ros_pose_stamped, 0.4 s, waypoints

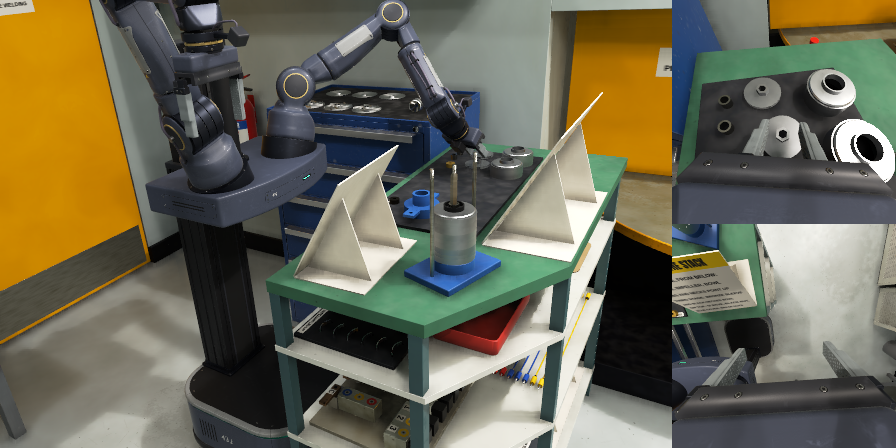R 343 -401 1217, 0 0 -100, 0 -100 0, 110. L 496 501 904, 20 70 -68, 96 -28 0, 42. Base. Camera 1067 -1106 1453, -52 75 -42, 84 54 -7
right_pose: {position: {x: 0.3433, y: -0.4007, z: 1.2173}, orientation: {x: -1.000, y: 0.001, z: 0.001, w: 0.000}}
right_gripper: {position: 0.1100}
left_pose: {position: {x: 0.4965, y: 0.5015, z: 0.9042}, orientation: {x: -0.733, y: -0.552, z: -0.319, w: 0.240}}
left_gripper: {position: 0.0420}
base: {forward: 0.0000, left: 0.0000, turn_left: 0.000}

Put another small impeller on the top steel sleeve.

right_pose: {position: {x: 0.3433, y: -0.4008, z: 1.2173}, orientation: {x: -1.000, y: 0.001, z: 0.000, w: 0.000}}
left_pose: {position: {x: 0.4963, y: 0.5015, z: 0.8839}, orientation: {x: -0.730, y: -0.554, z: -0.318, w: 0.241}}
base: {forward: 0.0001, left: -0.0001, turn_left: 0.000}
